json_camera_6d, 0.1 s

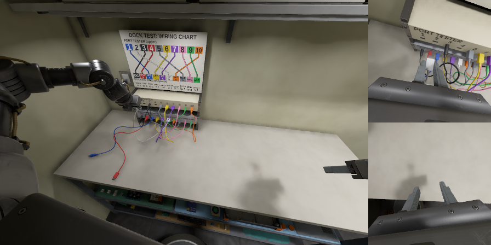R 504 153 429, -2 36 93, 100 -4 4, 50. L -261 -83 732, 8 24 97, 99 10 -10, 19. Base. Camera 650, 0 -73 -69
{"right": {"position": [0.504, 0.153, 0.429], "rotation": [-0.054, -0.932, 0.359, 0.998, -0.044, 0.036], "gripper": 0.050}, "left": {"position": [-0.261, -0.083, 0.732], "rotation": [0.119, -0.966, 0.230, 0.990, 0.097, -0.104], "gripper": 0.019}, "base": [0.000, 0.000, 0.000]}

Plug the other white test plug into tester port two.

{"right": {"position": [0.504, 0.153, 0.429], "rotation": [-0.054, -0.932, 0.359, 0.998, -0.044, 0.036], "gripper": 0.050}, "left": {"position": [-0.255, -0.090, 0.753], "rotation": [0.140, -0.964, 0.227, 0.986, 0.115, -0.123], "gripper": 0.000}, "base": [0.000, 0.000, 0.000]}
